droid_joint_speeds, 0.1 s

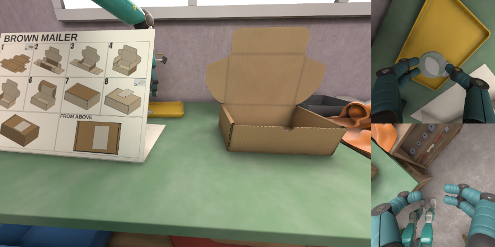R joints 99 74 -78 108 -90 74 -31, 515 -227 1000, 26 6 -96, -3 -100 -8, 36, tips 0 -27 130, 12 26 131, -12 26 131. L joints 109 89 -122 69 -60 68 -109, 469 577 936, 1 0 -100, -19 -98 0, 49, tips 0 32 145, 12 -34 147, -12 -33 146. Torso joints 465. Base. Head 46 24. Camera 172 66 1047, 64 65 -41, 72 -70 0

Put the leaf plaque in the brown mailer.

[0.00, 0.01, 0.00, 0.01, 0.00, 0.00, 0.00, 0.72, 0.000, 0.000, 0.000, 0.000, 0.000, 0.000, 0.000, 0.000, 0.000, 0.44, 0.10, -0.01, 0.84, -0.32, 0.07, 0.99, 0.73, 0.000, 0.000, 0.000, 0.000, 0.000, 0.000, 0.000, 0.000, 0.000, 0.000, 0.000, 0.000, 0.00, 0.00, 0.00]
